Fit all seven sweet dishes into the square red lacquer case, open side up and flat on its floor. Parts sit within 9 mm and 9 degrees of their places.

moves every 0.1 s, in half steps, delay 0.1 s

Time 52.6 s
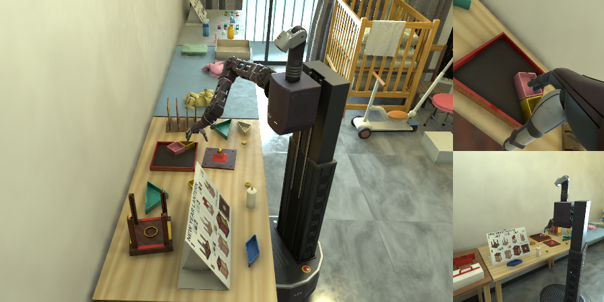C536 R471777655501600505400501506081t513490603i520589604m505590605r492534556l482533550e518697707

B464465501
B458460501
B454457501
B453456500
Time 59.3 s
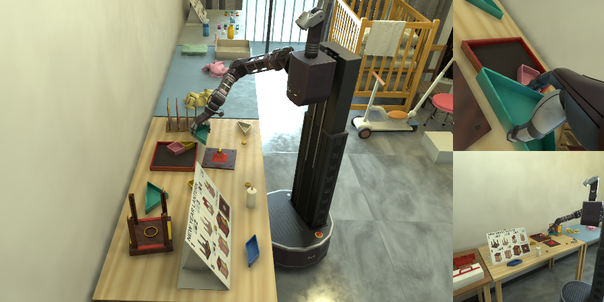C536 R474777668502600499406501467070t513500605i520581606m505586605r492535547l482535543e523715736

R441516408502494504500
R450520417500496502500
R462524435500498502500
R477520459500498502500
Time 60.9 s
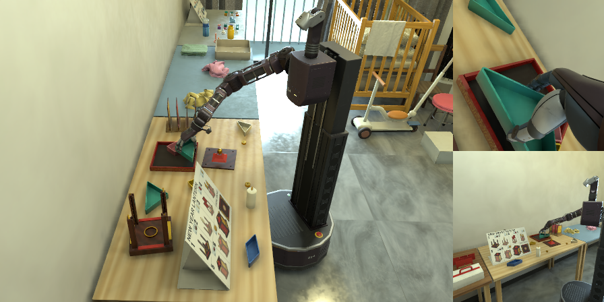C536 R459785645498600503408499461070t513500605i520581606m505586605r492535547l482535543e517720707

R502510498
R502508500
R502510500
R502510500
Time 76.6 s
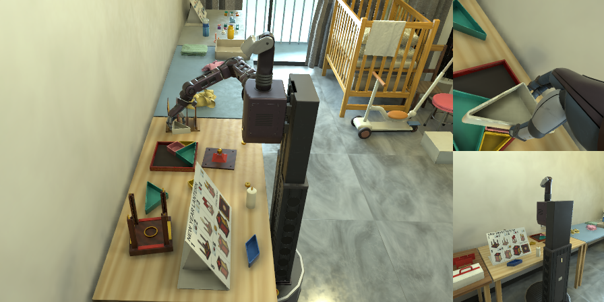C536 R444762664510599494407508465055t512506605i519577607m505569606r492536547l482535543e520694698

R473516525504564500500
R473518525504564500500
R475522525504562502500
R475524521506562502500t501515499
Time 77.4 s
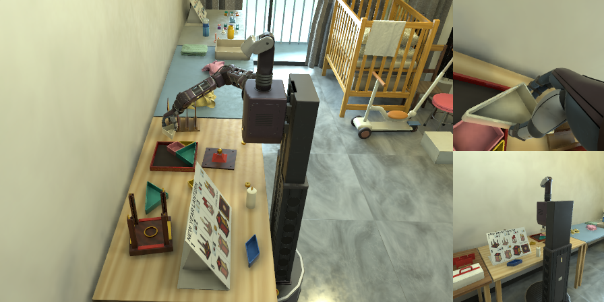C536 R433772674502600494413505549055t513506605i519577607m505569606r492536547l482535543e511703693

R474538503508562502500
R474538493508558502500
R475536483506554502500
R479530471506548500500e444532444
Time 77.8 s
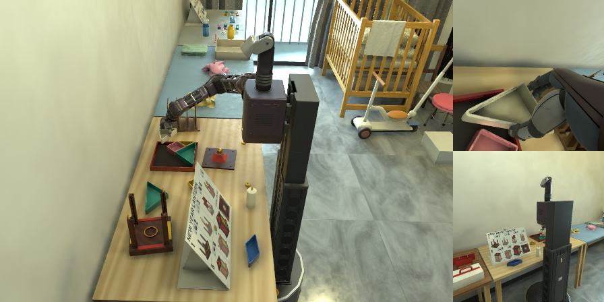C536 R427780674499600498441501580055t513506605i519577607m505569606r492536547l482535543e501712685

R485526466504542498500e444516448
R491514474504526500500t499514499e461502467
hold
hold
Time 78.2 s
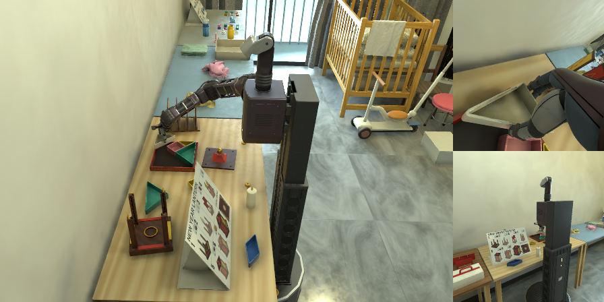C536 R424784669499600501462499592055t513506605i519577607m505569606r492536547l482535543e491716675

hold
hold
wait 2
R502500498500498500500t498514499m501487497
R502502500500496498500e500494502
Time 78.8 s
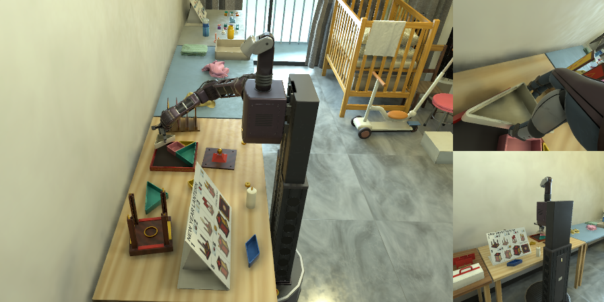C536 R424784669499600501461499592055t513506605i519577607m505569606r492536547l482535543e491716675

R502506500e496494500
R502508500e496496498
R502512496e496500496
R502512498e498500496
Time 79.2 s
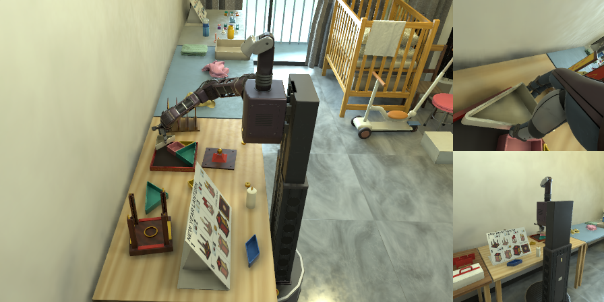C536 R424786669500600501460499592055t512506605i519577607m506569606r492536547l482535543e490715675

R502510498
R502510498
R502510498
R502510500
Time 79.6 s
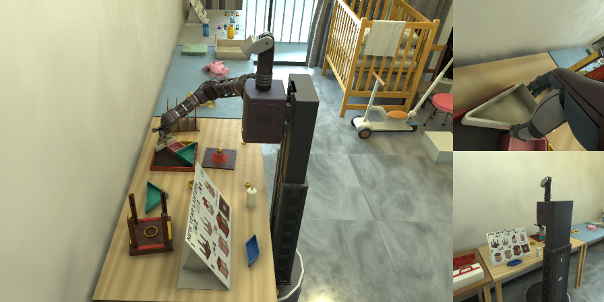C536 R424788669500600501460499592055t512506605i519577607m506569606r492536547l482535543e490716674

R502510498
R502510498
R502510498
R502510498t500514499m499488497
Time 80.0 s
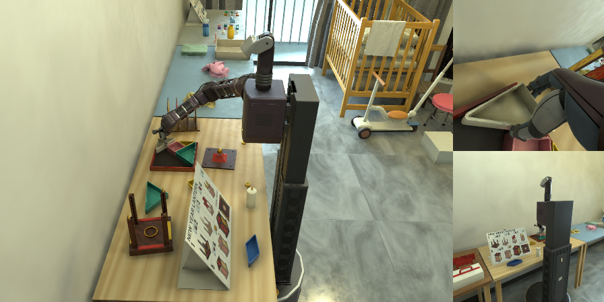C536 R424791669500600501460499592055t512506605i519577607m506569606r492536547l482535543e489717673

R502510498
R502512498
R502512500
hold
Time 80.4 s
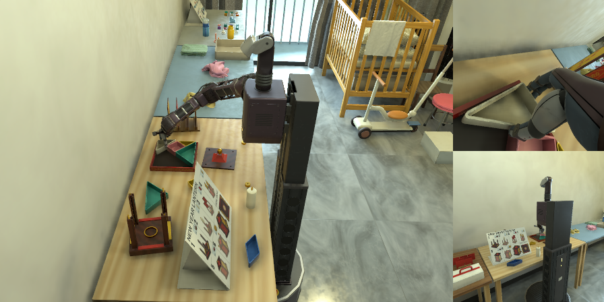C536 R424793669500600501460499592055t513506605i519577607m505569606r492536547l482535543e489718672

R500502498
hold
hold
R502498498t500512499i500499500m500490498
Rt500505500m500496499
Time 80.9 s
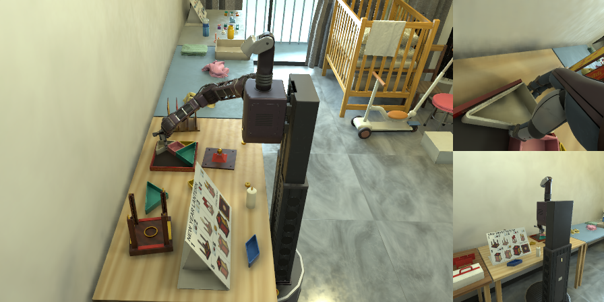C536 R424794669500600501460499592055t513505605i519577607m505569605r492536547l482535543e489719671

R500496498t500499500i500501500m500501500
R500490498t500497500i500503500m500503500
R500472498500498500500t500495500i500505500m500504500
R500452496500496500500t500487499i500507499m500519499r500499503l500499503
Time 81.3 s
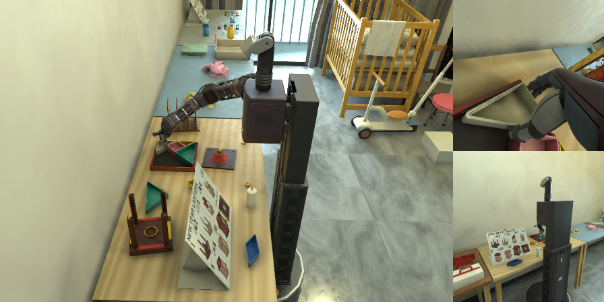C536 R424794669500600501460499592058t513504604i519578607m505571606r492536547l482535543e489718672

R498442488500486502500t500489499i500507498m500516499
R493446472500476502500i500506498m500511499r500498506l500498505
R496470440498466502500i500502499m500502500l500499503e500484510
R503494408496458504500r500500503l500500503e496498498
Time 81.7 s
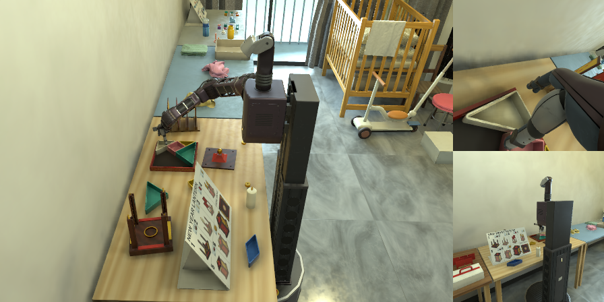C536 R424784667499600501452499588081t513492604i519585606m505587605r492535550l482534546e491714676

R509504390494450504500r500500502l501500501e496504494
R511500386494448504500i501503499r500500502l501500501e496506492
R513494388494444502500l501500501e494504492
R513492388494442502500l500500501e490502490
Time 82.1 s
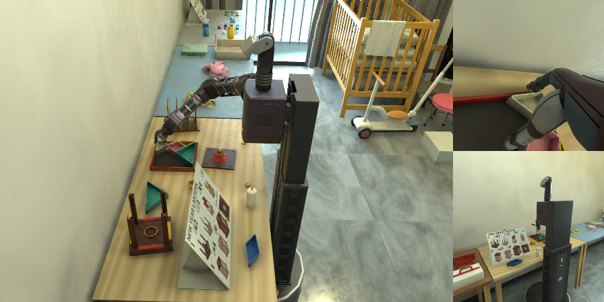C536 R424783647497600497426499568081t513491604i519583606m505587605r492534554l482533549e490714675

R511490388496440502500l500500501
R509488388498440502500
R509488388500440500500i500503499
R509490388502440498500e469496467
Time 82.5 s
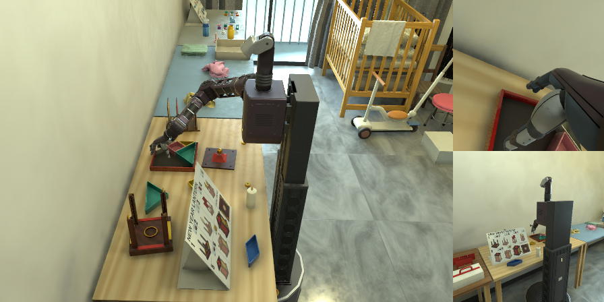C536 R426781624498600494405500533081t513491604i520584606m505587605r492534555l482533550e487715672

R509494384504440500500e463494457
R505494384504440502500e461494449
R503498386504444502500e460498441
R499502388506448500500e460500433
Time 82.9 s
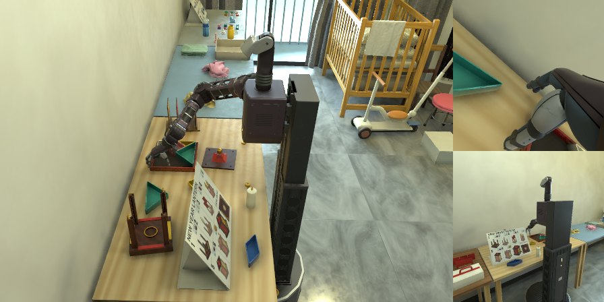C536 R428780602500600496400500491081t513491604i520585606m505587605r492534555l482533550e480714663

R497510392506454502500e462502427
R493518398504460502500e468504425
R494526420502470502500
R492526442500480502500
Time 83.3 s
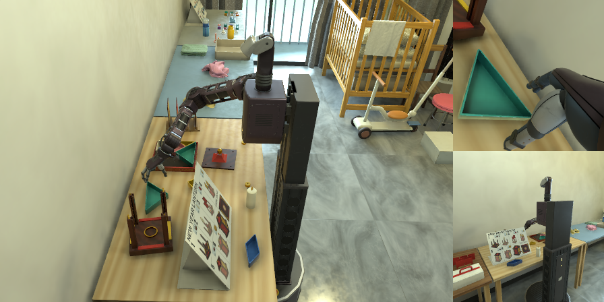C536 R427782580500600500409500459081t513491604i520585606m505587605r492534555l482533550e472714649

R497518470500490500500
R500506488498496500500
hold
hold
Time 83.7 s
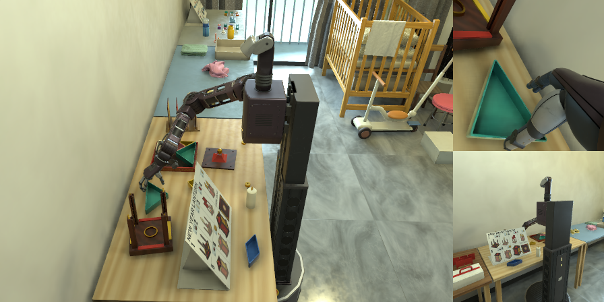C536 R426786573500600500413500451081t513491604i520585606m505587605r492534555l482533550e471716642

hold
hold
hold
R502500500
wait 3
R502516500502500500500t500498500i500504499m500503500
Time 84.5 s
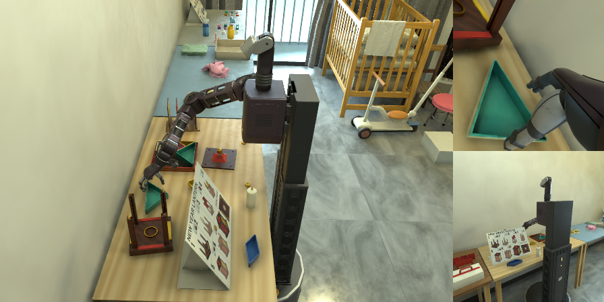C536 R426786573500600499413499451081t513491604i520585606m505587605r492534555l482533550e471716642

R502534502502498500500
R502542502m500502500
R500536500
R502528498
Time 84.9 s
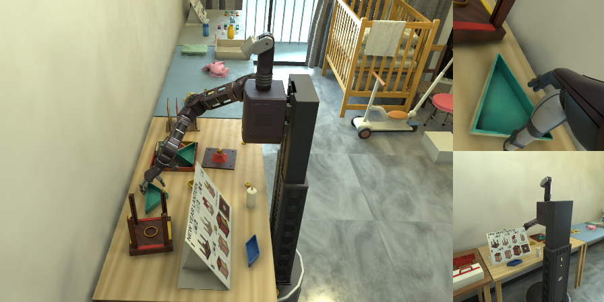C536 R426791574500600500413500450081t512490603i520589604m505590605r492534555l482533550e472719641

R502520498
hold
R502504498
hold
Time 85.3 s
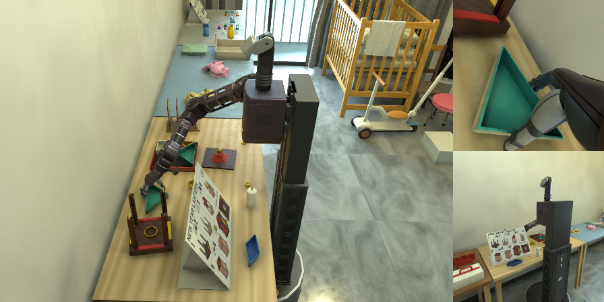C536 R426796574500600500413500450081t512490603i520589604m505590605r492534555l482533550e473722640

hold
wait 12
Rt500502501i500498501m500499500
Rt500509501i500492501m500495500
Rt500506501i500493501
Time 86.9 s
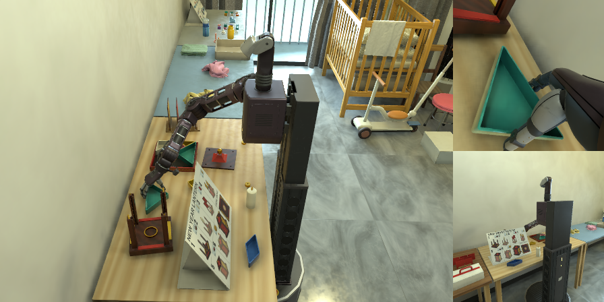C536 R426796574500600500413500450081t512490604i520589604m505589605r492534555l482533550e473722639

Rt500501501i500501500m500495500
Rt501501501m500495500
Rm500495500
Rm500495500
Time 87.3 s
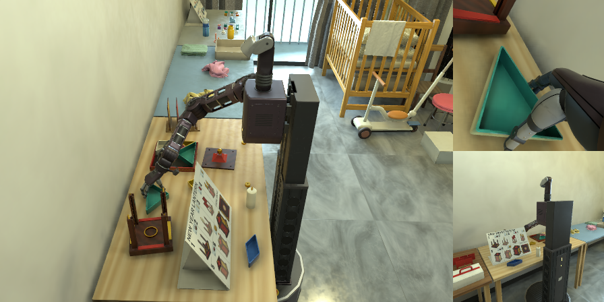C536 R426796574500600500413500450081t513491603i520587605m505582605r492534555l482533550e473722639

Rm500495500
Rm500495500
Rm500495500
Rt499507502i500497501m500498500
Rt499517503i500492502m500494499r500500498l500500498
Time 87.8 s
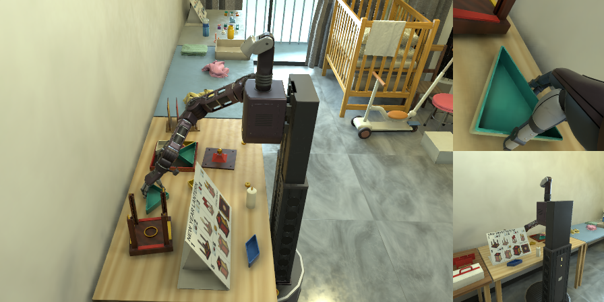C536 R426796574500600500413500450079t513491604i520587605m505577605r492534555l482533550e473722639

Rt500526503i500488503m500490499
Rt501525503m500488499r500500497l501500498
Rt502525502i499487502m500486498l501501498
R500484500r500500498
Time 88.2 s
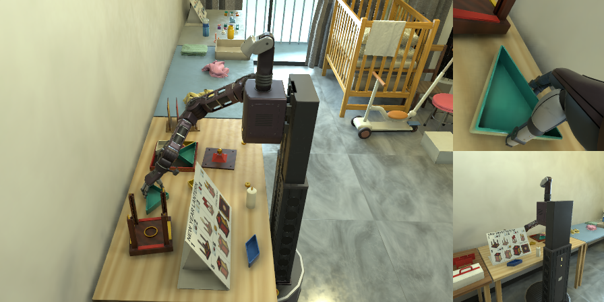C536 R426796574500600500413500450073t512496605i520585606m505577605r492534553l482533548e473722639

R498460502m500486498r500500498l500500498e486470514
R490434514500494500500r500500498l500500498
R483422529502482498500
R483426546502468498500r500500498l500500498
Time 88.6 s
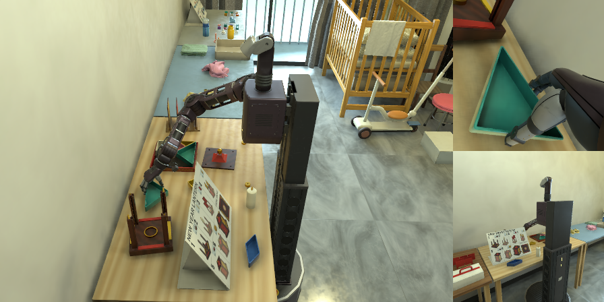C536 R425789575500600500414500449072t513496605i519583606m505576605r492534551l482534545e471717642

R492442562502458496500
R510464574504448496500
R532482577504442496500r500501499l500501499
R550492577504438496500
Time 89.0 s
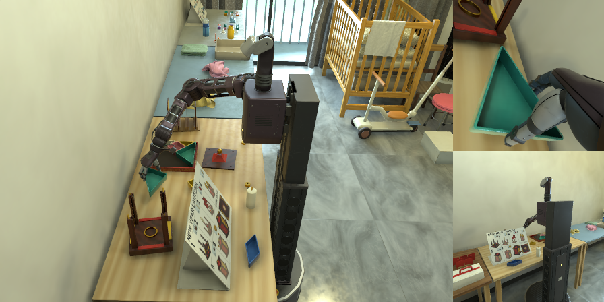C536 R423778586502600502431503428072t513496605i519583606m505576605r492534549l482534544e469702653

R560496572504438498500
R562494570502436498500
R560492572500434498500t500524502i500489502m500486499r500501499
R550490579496432498500
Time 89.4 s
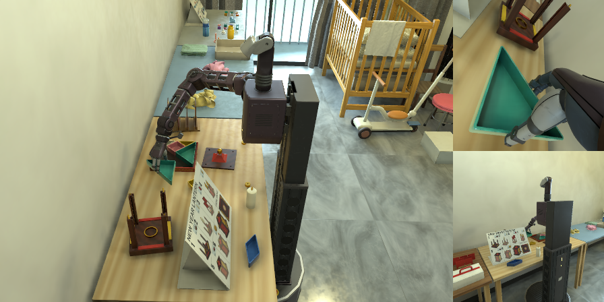C536 R434777602501600506467506406072t513496605i519583606m505576605r492535548l482535543e474696665

R537494589494434500500
R519504592494438498500
R499516590494444498500e510524502
R488528578496452498500e493524482
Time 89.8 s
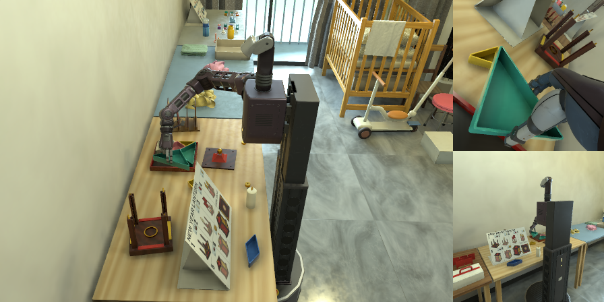C536 R441776619499600503510503401072t513495605i520583606m505576605r492536547l482535543e483701675

R484536560498464498500
R489530536500478498500
R496516516500490500500
R500502502500496500500
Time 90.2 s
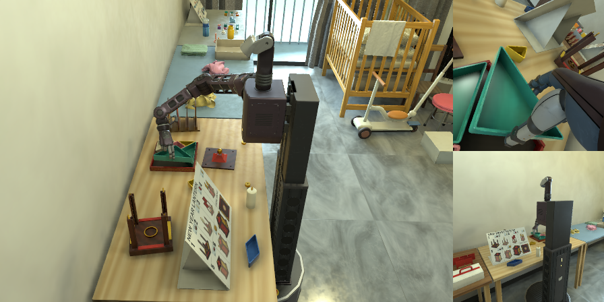C536 R438782631500600500536500407072t513495605i520583606m505576605r492536547l482535543e481706670

hold
R502498498
R502500498502500500500
R500502496504500498500
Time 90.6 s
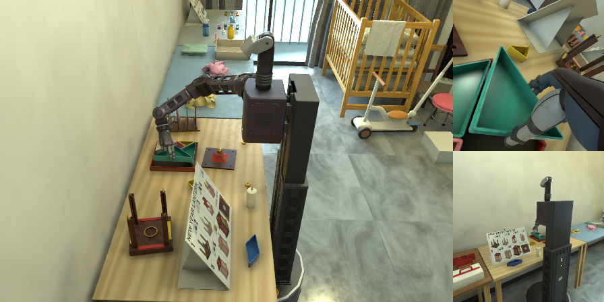C536 R438782632500600500538499407072t513495605i520583606m505576605r492536547l482535543e481707669

R498506494506500496500
R498508494504500496500
R500510496
R502510498
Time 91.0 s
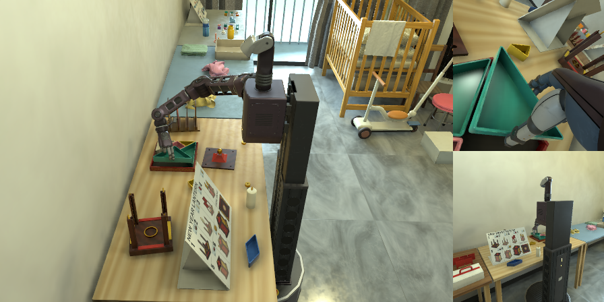C536 R437784631502600502538501407072t513495605i520583606m505576605r492536547l482535543e480708667

R502510500
R502510498
R502512498t501523502r499501499
R502512498
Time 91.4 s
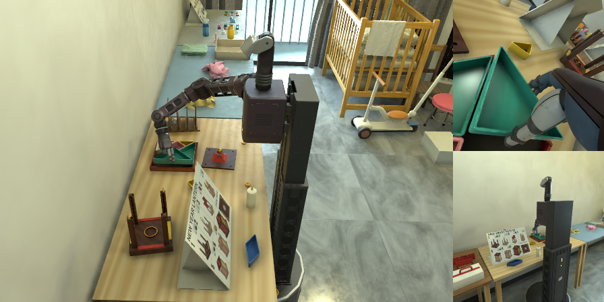C536 R437786631503600502538501407072t513495605i520583606m505576605r492536547l482535543e479709666

R502510498
R502510498
R502510498
R502510498
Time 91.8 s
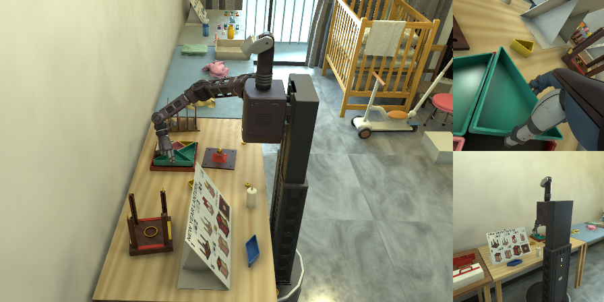C536 R437789631503600502538501407072t513495605i520583606m505576605r491536547l482535543e479711665

R500510500
R502510498
R502510498
R502510498
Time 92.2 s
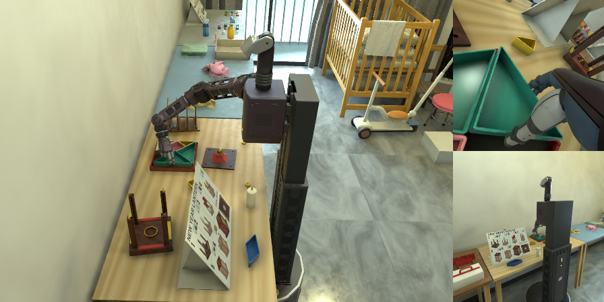C536 R437791631503600502538501407072t513495605i520583606m505576605r491536547l482535543e479713663

R502510498
R502510498
R502508498
R502504498
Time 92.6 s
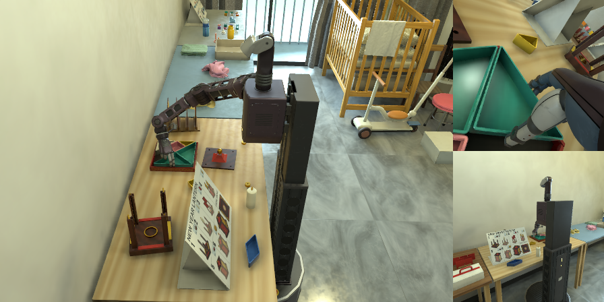C536 R437794631503600502538501407072t513495605i520583606m505576605r491536547l482535543e479715662

hold
R502498498
hold
hold
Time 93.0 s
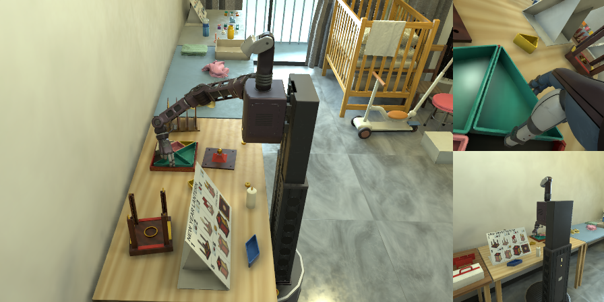C536 R437794631503600502538501407072t513495605i520583606m505576605r491536547l482535543e479715661

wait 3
R500498500t501514502i499494501m500492500
R500496500t500502500i500499500m500499500
R502494498t500498500i500502500m500502500
R502490498t500497499i500503499m500504500
R502472496500498500500t500497499i500503499m500510500r500499501l500500501
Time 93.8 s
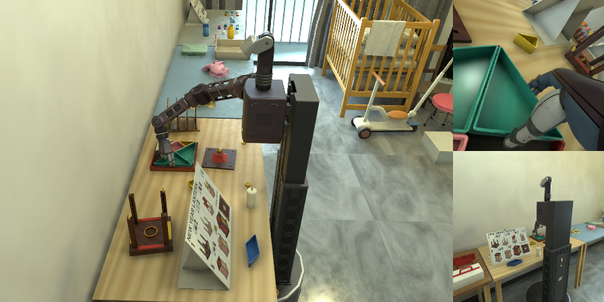C536 R437793631503600502538501407076t513492604i520585606m505577606r491536547l482535543e479715662

R504450494500494500500i500503499m500512500l501498502
R510432484502482500500i500503499r500498505l501499504
R519426471502470502500r500499503l500499503
R533440457502460502500r501498503
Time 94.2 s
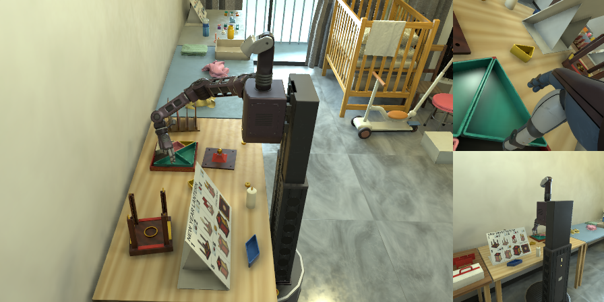C536 R438783630502600503545502411081t513490603i520588604m505589606r491534550l482533546e479710665

R548464445500454504500r500500504l500500501e490474502
R560490434500446504500r500500504l501500501e484478486
R566506432500442502500l501500501e477484473
R568516432500438500500r500500502l500500501e473498459
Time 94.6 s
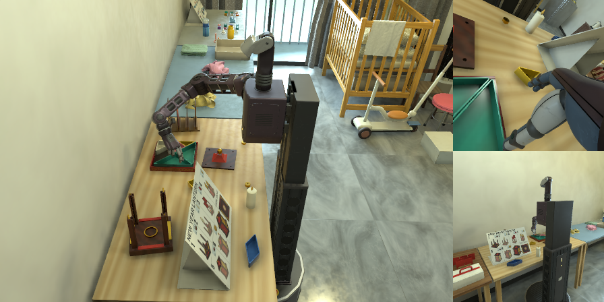C536 R448777619498600504572504431081t513490603i520589604m505590606r492534554l482533547e477703666

R568520434498438500500l500500501e471496453
R568522436498440498500l500500501e470500447
R568520436498442496500l500500501e472508441
R568518434498446494500l500500501e476512437
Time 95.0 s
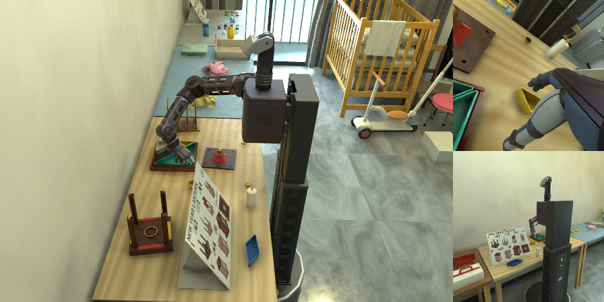C536 R461782606497600502594503467081t513490603i520589604m505590606r492534556l482533549e471702657

R564512436498452496500e474502431
R554514442500462496500e480502435
R541516453500472498500l501500501e488510446
R523512473e495512468
